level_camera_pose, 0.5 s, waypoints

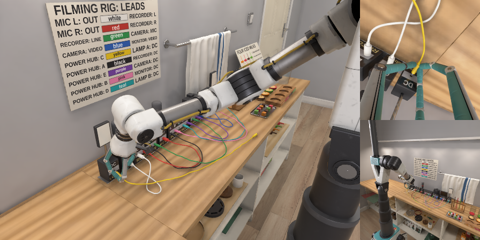R -215 565 658, -25 95 19, -60 0 -80, 4, tips 0 -16 198, 4 2 199, -4 2 199. Base. Camera 600, 0 46 89, 100 0 0
R446641415475595519440500420004t500500500i500500500m500500500 B500500500

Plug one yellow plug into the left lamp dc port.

R445641415475595519440500420014t500514495i480489490m519488490
